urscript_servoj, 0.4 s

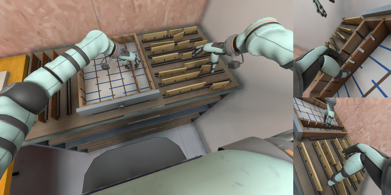R joints -2 83 7 127 93 -66 31, 402 -348 191, 0 0 -100, 91 42 0, 81, tips 13 -10 103, 18 89 104, 3 90 105. L joints 70 15 -57 56 110 -64 -40, 545 -84 81, 7 -12 -99, 7 99 -11, 24, tips 13 -21 104, 17 -58 105, 4 -58 105. Torso joints 243. Base. Camera 124 -22 588, 42 -15 -89, -27 -96 3
servoj([-0.0308, 1.4426, 0.1211, 2.2177, 1.6306, -1.1568, 0.5366]) # right
rq_move(0) # right
set_thumb([0.013, -0.010, 0.103]) # right
set_index([0.018, 0.089, 0.104]) # right
set_middle([0.003, 0.090, 0.105]) # right
servoj([1.2226, 0.2699, -0.9887, 0.9767, 1.9150, -1.1244, -0.7058]) # left
rq_move(178) # left
set_thumb([0.013, -0.021, 0.104]) # left
set_index([0.017, -0.058, 0.105]) # left
set_middle([0.004, -0.058, 0.105]) # left
set_torso([0.243])
set_base([0.000, 0.000, 0.0000])

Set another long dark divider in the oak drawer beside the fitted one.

servoj([-0.0292, 1.4435, 0.1196, 2.2191, 1.6296, -1.1574, 0.5394]) # right
servoj([1.2350, 0.4566, -0.9637, 1.1995, 1.9763, -1.2261, -0.5576]) # left
